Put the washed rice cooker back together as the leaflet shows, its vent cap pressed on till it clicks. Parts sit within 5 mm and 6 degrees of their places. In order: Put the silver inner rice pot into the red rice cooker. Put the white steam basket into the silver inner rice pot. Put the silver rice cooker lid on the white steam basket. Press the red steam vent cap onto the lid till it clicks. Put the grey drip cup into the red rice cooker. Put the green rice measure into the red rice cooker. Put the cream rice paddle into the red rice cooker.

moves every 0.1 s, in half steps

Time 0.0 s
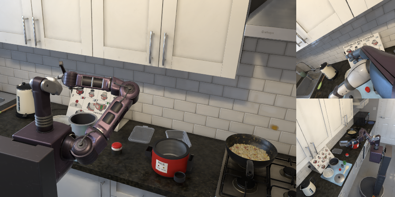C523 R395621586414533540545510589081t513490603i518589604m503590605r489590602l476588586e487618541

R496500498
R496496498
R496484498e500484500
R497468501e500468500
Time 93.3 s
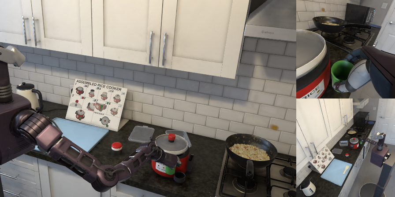C523 R544710542513584552599493486047t513508604i520568605m505568605r491535547l482534543e471676470

R567510511499518497500
R542514518498514499500
R516510513
R501502507
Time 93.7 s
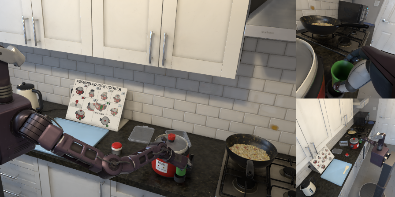C523 R555713545518585550597494477047t513508604i520568605m505568605r491535547l482534543e472673483

hold
hold
hold
Rt500516499i500493500m500492499r500501499l500501499
hold
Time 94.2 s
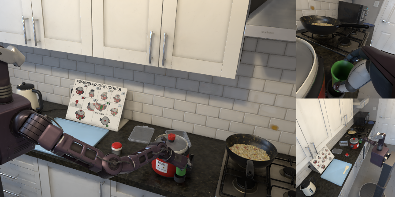C523 R555713545518585550597493477047t513508604i520568605m505568605r491535547l482534543e472674484

R495498502
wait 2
R498498499
hold
R497504503
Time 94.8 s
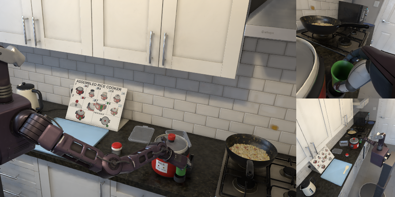C523 R555713545518585550597493477047t512508605i520568606m505568605r491536547l482535542e472674484

R496516509
R497524512
R497522507
R497520503
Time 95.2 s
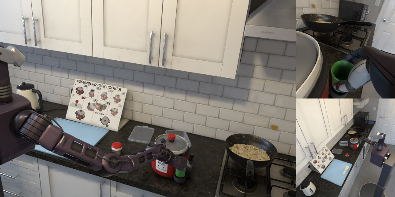C523 R555717547518585550597493477047t512508605i520568606m505568605r491536547l482535542e471674487

R496520498
R496522498t502516498r500501500
R496522498
R498518499
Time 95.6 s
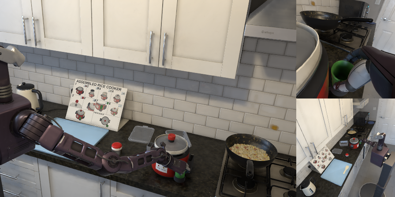C523 R554722547518585550597493477047t513508605i520568606m505568605r492536547l482535542e470675489

hold
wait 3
Rt500508500i500496500m500496500
R498498499t499500500i500500501m500499500
Rt500498500i500502500m500502500
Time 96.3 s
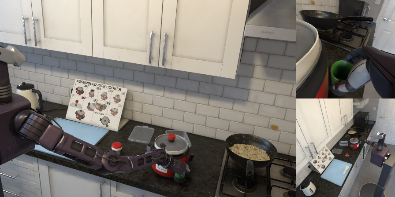C523 R555723547518585550597493477049t514506605i521569606m505568606r492536547l482535542e470675490

Rt500496500i500504500m500504500
Rt500494500i500508499m500509500r500500501l500499501
Rt499494500r500497503l500498504
Rt499498500m500505500r500499504l500499503
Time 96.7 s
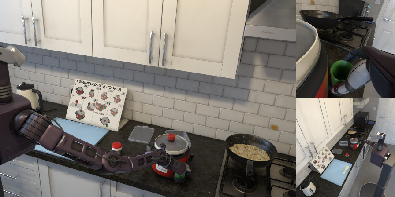C523 R555723547518585550597493477063t514500605i521576605m505576606r492535549l482534545e470675490

Ri499501500r500498504l501498503
Rt499502500r500499505l501499504
R496496498r500499504
Rr500501503
